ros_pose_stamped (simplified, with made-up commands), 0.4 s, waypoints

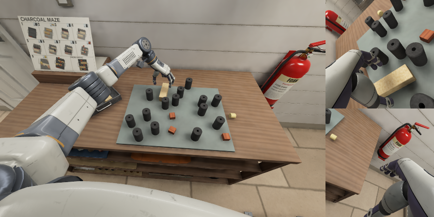R 360 -517 262, 0 0 -100, 100 0 0, 96, tips 15 -12 123, 21 106 124, 4 106 125, -13 107 122, -28 104 102. L 681 133 102, 0 0 -100, -3 100 0, 74, tips 15 -2 124, 24 -91 126, 7 -91 125, -10 -40 66, -22 -39 59. Base. Head 12 52. Camera 124 14 599, 60 13 -79, 21 -98 0
right_pose: {position: {x: 0.3603, y: -0.5173, z: 0.2616}, orientation: {x: -0.707, y: -0.707, z: 0.001, w: 0.000}}
right_gripper: {position: 0.0960}
right_thumb: {thumb_x: 0.0150, thumb_y: -0.0120, thumb_z: 0.1231}
right_index: {index_x: 0.0211, index_y: 0.1056, index_z: 0.1242}
right_middle: {middle_x: 0.0040, middle_y: 0.1063, middle_z: 0.1253}
right_ring: {ring_x: -0.0125, ring_y: 0.1067, ring_z: 0.1216}
right_little: {little_x: -0.0281, little_y: 0.1044, little_z: 0.1022}
left_pose: {position: {x: 0.6806, y: 0.1330, z: 0.1023}, orientation: {x: 0.015, y: -1.000, z: -0.002, w: 0.002}}
left_gripper: {position: 0.0738}
left_thumb: {thumb_x: 0.0150, thumb_y: -0.0024, thumb_z: 0.1243}
left_index: {index_x: 0.0241, index_y: -0.0912, index_z: 0.1258}
left_middle: {middle_x: 0.0067, middle_y: -0.0912, middle_z: 0.1253}
left_ring: {ring_x: -0.0099, ring_y: -0.0401, ring_z: 0.0656}
left_little: {little_x: -0.0216, little_y: -0.0393, little_z: 0.0593}
base: {forward: 0.0000, left: 0.0000, turn_left: 0.000}
head: {pan: 0.208, tilt: 0.909}

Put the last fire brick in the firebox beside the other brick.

right_pose: {position: {x: 0.3599, y: -0.5165, z: 0.2622}, orientation: {x: -0.707, y: -0.707, z: 0.000, w: 0.000}}
left_pose: {position: {x: 0.6834, y: 0.1242, z: 0.1025}, orientation: {x: 0.013, y: -1.000, z: -0.001, w: 0.001}}
left_gripper: {position: 0.0745}
left_thumb: {thumb_x: 0.0151, thumb_y: -0.0016, thumb_z: 0.1246}
left_index: {index_x: 0.0241, index_y: -0.0916, index_z: 0.1258}
left_middle: {middle_x: 0.0067, middle_y: -0.0911, middle_z: 0.1256}
left_ring: {ring_x: -0.0099, ring_y: -0.0402, ring_z: 0.0658}
left_little: {little_x: -0.0214, little_y: -0.0395, little_z: 0.0590}
base: {forward: 0.0000, left: 0.0001, turn_left: 0.000}
